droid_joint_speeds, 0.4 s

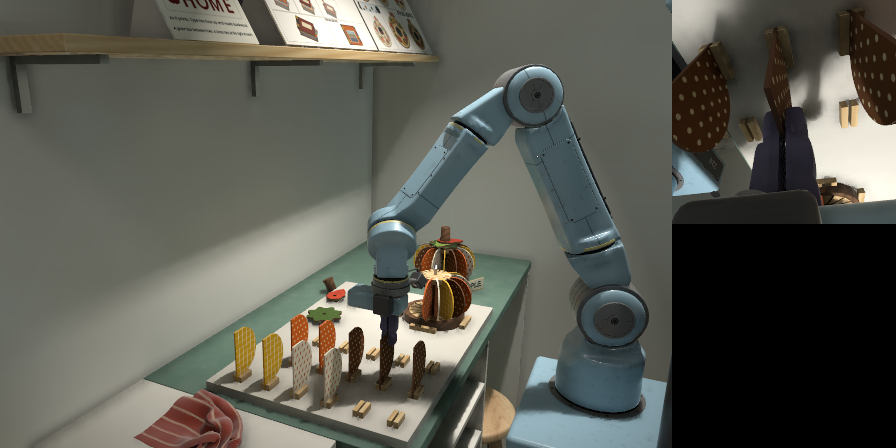R joints -15 19 16 124 -19 43 -66, 406 181 107, -1 0 -100, 100 0 -1, 2. Torso joints 453. Base. Camera 47 1084 581, 45 -86 -26, -89 -46 0

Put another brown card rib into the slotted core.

[-0.07, -0.14, -0.08, -0.07, 0.03, 0.22, 0.31, 1.00, 0.000, 0.000, 0.000, 0.000]
